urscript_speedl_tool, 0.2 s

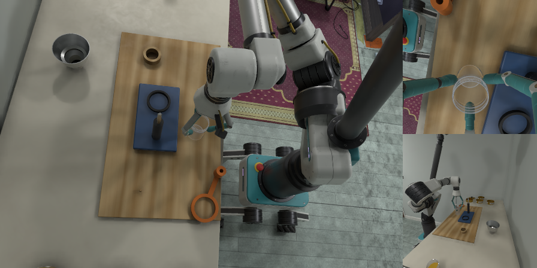R 142 743 281, 0 100 0, -94 0 33, 45, tips 0 -28 199, 25 15 200, -25 15 199. Camera 817, 18 93 32, 98 -19 0

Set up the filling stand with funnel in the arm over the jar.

speedl(in_tool([-0.005, 0.023, -0.134, 0.00, 0.00, 0.00]), a=5)
rq_move(212)
set_thumb([0.000, 0.011, -0.003])
set_index([-0.010, -0.005, -0.005])
set_middle([0.011, -0.008, -0.005])
